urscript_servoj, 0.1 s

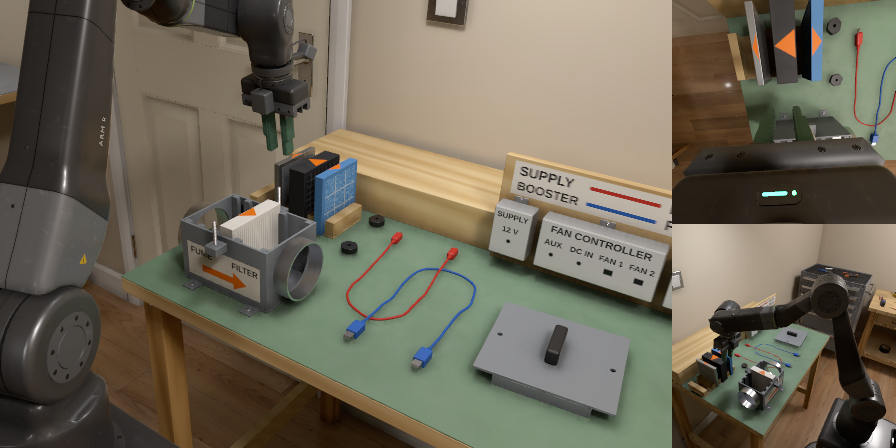R joints -19 36 70 -3 67 19, 628 117 181, 13 0 -99, 1 -100 0, 24. Torso joints 387. Base. Camera -202 -552 588, 74 48 -47, 56 -82 4
servoj([-0.3315, 0.6265, 1.2147, -0.0450, 1.1734, 0.3349])
rq_move(199)
set_torso([0.387])
set_base([0.000, 0.000, 0.0000])

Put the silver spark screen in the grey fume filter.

servoj([-0.3291, 0.7633, 0.9762, -0.0236, 1.3338, 0.3224])
set_base([0.000, 0.000, 0.0002])
